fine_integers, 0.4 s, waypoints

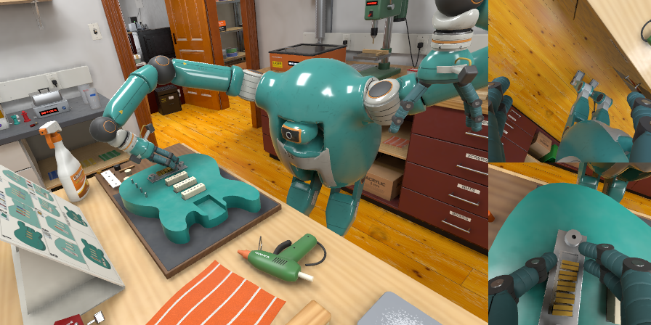R 450 -314 948, -63 22 -74, 4 97 26, 27, tips 0 -23 146, 12 18 146, -12 24 147. L 287 380 1134, 0 1 -100, 50 -87 0, 126, tips 0 75 145, 12 -74 147, -12 -74 147. Base. Camera 959 438 1397, -67 -57 -48, -60 79 -11
44963,-31429,94767,613,-24301,-3365,2661,0,-2295,14564,1152,1796,14614,-1151,2356,14715,28679,37973,113410,-30300,-8084,-30,12610,0,7514,14545,1152,-7404,14655,-1151,-7405,14655,0,0,0

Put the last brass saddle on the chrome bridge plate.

44962,-31430,95667,612,-24300,-3365,2856,0,-2349,14559,1151,2192,14689,-1151,2292,14716,28679,37974,113410,-30300,-8084,-31,12610,0,7514,14545,1151,-7404,14655,-1152,-7405,14655,-6,5,1
